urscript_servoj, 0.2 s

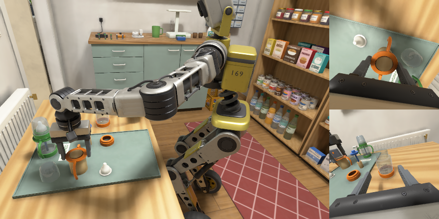R joints 35 7 -79 90 -35 -33 -107, 440 188 787, 69 71 -18, 72 -70 0, 75. L joints 68 81 -78 82 -92 80 -56, 397 527 799, 0 0 -100, 84 55 0, 69. Torso joints 328. Base. Camera -34 924 1279, 26 -83 -49, -94 -33 6
servoj([0.6027, 0.1141, -1.3805, 1.5637, -0.6123, -0.5748, -1.8694]) # right
rq_move(81) # right
servoj([1.1900, 1.4102, -1.3684, 1.4321, -1.6022, 1.3918, -0.9742]) # left
rq_move(95) # left
set_torso([0.328])
set_base([0.000, 0.000, 0.0000])

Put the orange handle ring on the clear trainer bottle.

servoj([1.2167, 1.4216, -1.3457, 1.4470, -1.6029, 1.4408, -0.9711]) # left
rq_move(129) # left
set_base([0.000, 0.000, 0.0003])
